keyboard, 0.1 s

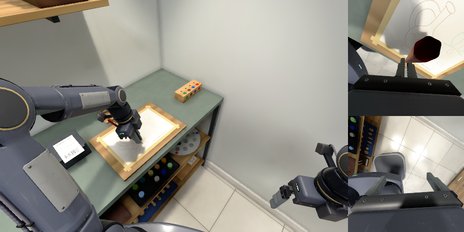R 320 462 127, 0 100 0, 98 0 -20, 110. L -148 548 409, 23 97 -3, 15 0 99, 6. Base. Camera 627, 0 71 71, 100 0 0

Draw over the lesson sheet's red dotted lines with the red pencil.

L> a2 i1 e3 j4 x6
